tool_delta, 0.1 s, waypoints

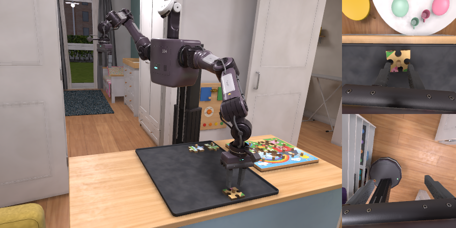R -391 162 1548, 0 100 0, -65 0 76, 110. L 256 492 820, 0 100 0, -96 0 -29, 36. Base. Camera 547, 1 28 96, 100 -5 0

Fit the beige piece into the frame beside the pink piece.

R501500500500500500500 L500499504500500500500 B500500500
